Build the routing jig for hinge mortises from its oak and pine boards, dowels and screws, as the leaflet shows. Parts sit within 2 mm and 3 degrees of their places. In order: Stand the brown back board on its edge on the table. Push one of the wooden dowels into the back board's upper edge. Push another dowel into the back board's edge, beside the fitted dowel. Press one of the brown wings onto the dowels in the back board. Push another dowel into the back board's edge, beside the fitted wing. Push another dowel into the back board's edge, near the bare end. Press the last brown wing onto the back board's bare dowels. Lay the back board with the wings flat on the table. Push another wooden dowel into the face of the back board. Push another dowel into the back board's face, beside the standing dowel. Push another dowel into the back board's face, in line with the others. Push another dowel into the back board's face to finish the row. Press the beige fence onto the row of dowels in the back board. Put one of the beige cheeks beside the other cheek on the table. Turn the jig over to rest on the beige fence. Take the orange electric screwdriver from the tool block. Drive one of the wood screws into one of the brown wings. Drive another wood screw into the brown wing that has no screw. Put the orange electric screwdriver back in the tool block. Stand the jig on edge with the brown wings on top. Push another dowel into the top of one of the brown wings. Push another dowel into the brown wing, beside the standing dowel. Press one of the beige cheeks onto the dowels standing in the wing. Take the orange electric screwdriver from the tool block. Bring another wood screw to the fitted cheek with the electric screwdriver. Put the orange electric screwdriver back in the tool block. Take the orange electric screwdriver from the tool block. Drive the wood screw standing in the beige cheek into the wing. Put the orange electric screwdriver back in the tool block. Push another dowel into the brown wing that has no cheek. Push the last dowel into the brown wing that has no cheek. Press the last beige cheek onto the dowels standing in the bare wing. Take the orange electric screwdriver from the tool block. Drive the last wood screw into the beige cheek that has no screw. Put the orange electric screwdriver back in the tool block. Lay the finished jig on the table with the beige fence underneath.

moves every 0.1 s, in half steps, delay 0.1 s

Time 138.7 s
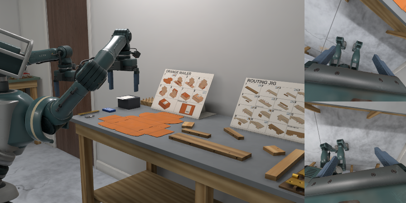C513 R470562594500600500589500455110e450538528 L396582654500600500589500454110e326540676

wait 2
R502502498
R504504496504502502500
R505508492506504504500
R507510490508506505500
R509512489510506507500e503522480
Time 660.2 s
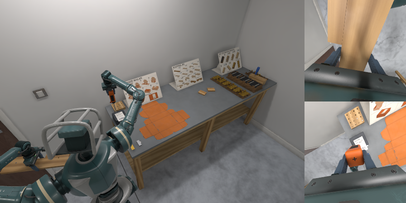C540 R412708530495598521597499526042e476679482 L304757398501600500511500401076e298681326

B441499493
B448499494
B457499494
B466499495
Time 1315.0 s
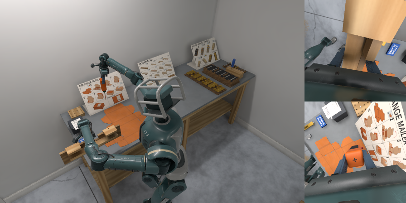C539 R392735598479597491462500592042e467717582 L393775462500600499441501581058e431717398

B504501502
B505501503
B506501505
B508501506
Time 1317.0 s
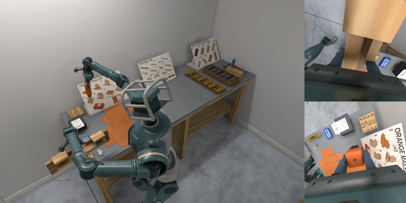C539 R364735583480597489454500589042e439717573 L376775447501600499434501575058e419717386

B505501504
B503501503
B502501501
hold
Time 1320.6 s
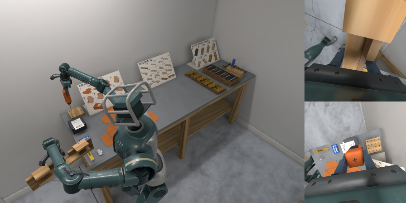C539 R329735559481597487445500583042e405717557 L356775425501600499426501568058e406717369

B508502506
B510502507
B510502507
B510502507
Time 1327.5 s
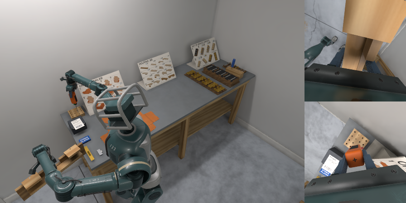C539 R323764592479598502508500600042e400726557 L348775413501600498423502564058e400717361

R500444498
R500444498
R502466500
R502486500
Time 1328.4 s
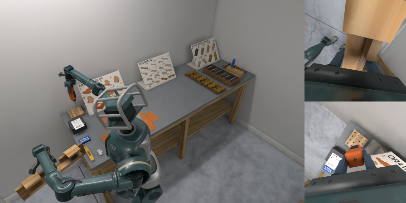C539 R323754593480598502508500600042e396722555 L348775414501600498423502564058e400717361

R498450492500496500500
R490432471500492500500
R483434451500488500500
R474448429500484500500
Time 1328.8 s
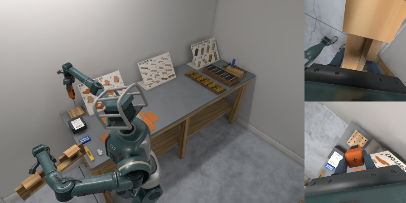C539 R322746590480598501505500600042e393717552 L348775414501600498423502564058e400717361

R467466416500484502500
R465476408500484502500
R467478408500484500500
R471478414500484500500
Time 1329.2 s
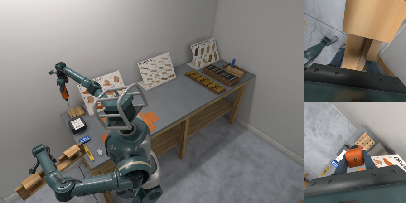C539 R317738576479598499495500600042e391716549 L348775414501600498423502564058e400717361

R474480425500486500500
R481484441500490500500e487488485
R486486457500494500500
R493490476
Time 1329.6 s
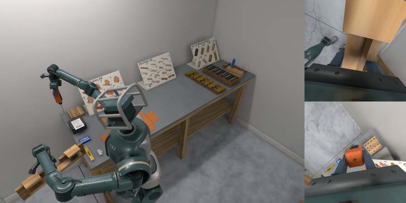C539 R310734558480598497484500599042e387715545 L347775414501600498423502564058e400717361

R498494492498498500500
hold
hold
hold
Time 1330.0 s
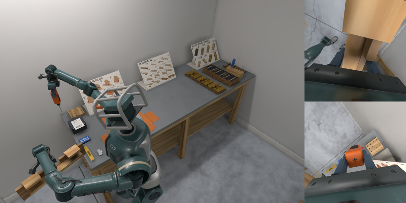C539 R309733555480598496482500598042e386714544 L348775414501600498423502564058e400717361

hold
B498500498
B496499497
hold
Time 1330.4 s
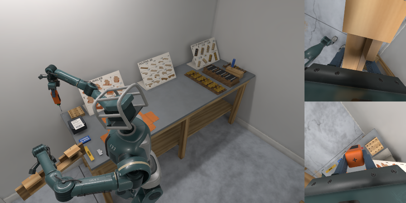C539 R310733555480598496482500598042e386714544 L348775414501600498423502564058e400717361

hold
hold
B499500499
B497500498
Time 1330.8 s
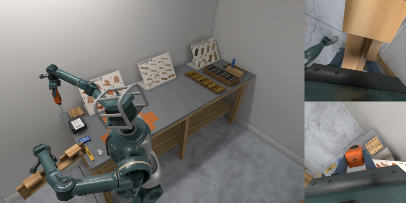C539 R310733556480598496482500598042e387714545 L348775415501600498423502564058e400717362

R504496502500500502500 B496500498
B496499497
R502498498 B496499497
B496499497
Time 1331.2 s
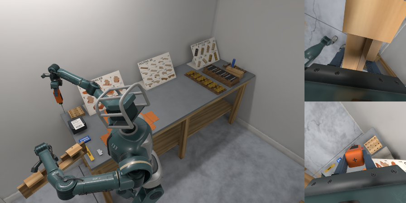C539 R313733558479598496483500599042e389714547 L350775416501600498424502565058e401717363

B495499496
B494499495
B493499495
B493499495
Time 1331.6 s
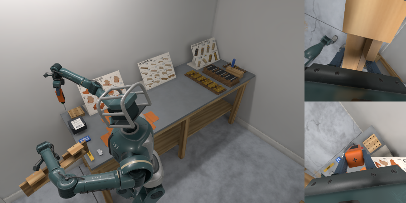C539 R316734560479598497484500599042e393715549 L351775418501600498424502565058e402717365

B492498495
B492498495
B492498494
B491499494
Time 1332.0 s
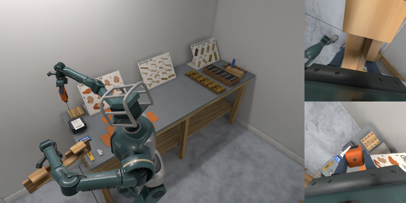C539 R321734564479598497486500599042e397714551 L354775422501600498425502566058e404717367

B490499493
B490498493
B491498493
B490498493
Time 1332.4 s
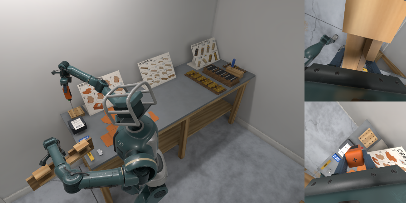C539 R327733569479598497488500599042e403714554 L357775426501600498427502568058e406717370

B490498493
B489498492
R502496500 B489498492
B489498492
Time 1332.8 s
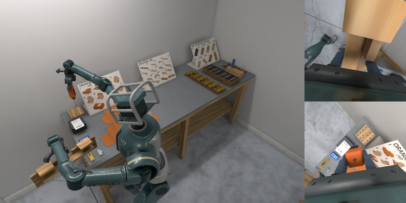C539 R334733575479598498490500599042e409714558 L361775431501600498428502570058e408717373

B489498492
B489498492
B489498492
B489498492
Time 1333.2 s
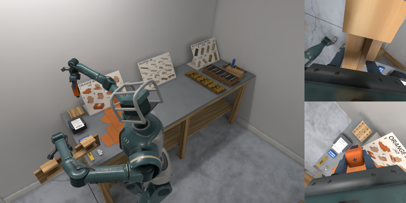C539 R342733580479598498492500600042e416714561 L365775436501600498430502571058e411717377

B489498492
B489498492
B489498493
B489498493
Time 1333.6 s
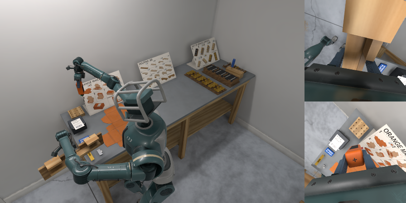C539 R349733585479598499495500600042e423714565 L369775440501600498432502573058e414717381

B489498493
B489498492
B490498492
B491499493
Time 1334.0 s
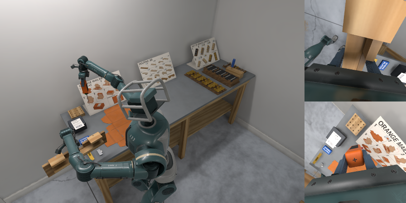C539 R356733589479598499496500600042e430714568 L373775444501600498433502574058e417717384

L500496500 B491499494
B491498494
B491498494
B492498494
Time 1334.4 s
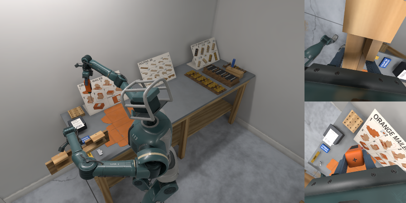C539 R363733593479598500499500600042e436714570 L377775448500600498435502576058e419717387

B492499494
B493499495
B493499495
B494499496
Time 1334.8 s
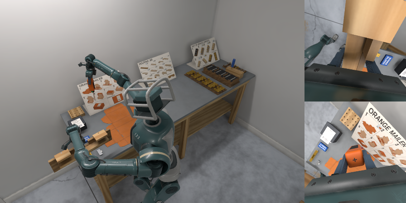C539 R368733596479598500500500600042e442714572 L380775451500600498436502577058e421717389

B494499496
B495499496
B495499496
B496499497
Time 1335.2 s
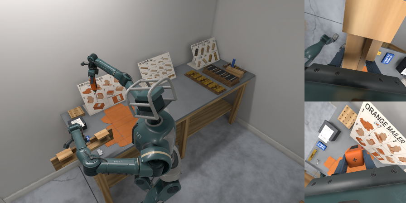C539 R372733599479598500501500600042e445714574 L382775453500600498437502577058e423717391

B497499498
B498499498
B498500499
hold
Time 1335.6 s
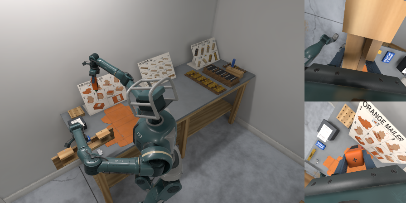C539 R375733600479598500502500600042e448714575 L383775454500600498437502578058e424717392

hold
B499500499
B498499498
hold
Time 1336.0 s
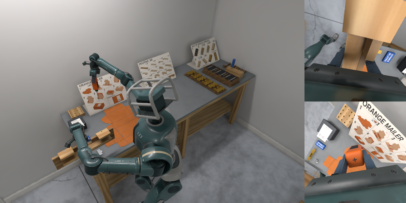C539 R375734600479598500502500600042e448714575 L384776454500600498437502578058e424717392

hold
B499500500
B498500499
hold
